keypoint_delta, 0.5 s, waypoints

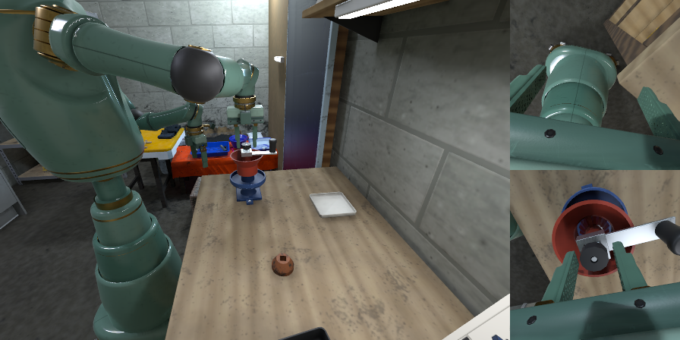R -35 274 712, 0 100 -1, 100 0 7, 42. L -252 418 907, 0 100 0, 56 0 -83, 110. Base. Camera 473, -1 46 89, 100 3 0

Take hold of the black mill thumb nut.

R500499500527501506473501494 L500499500 B500500500
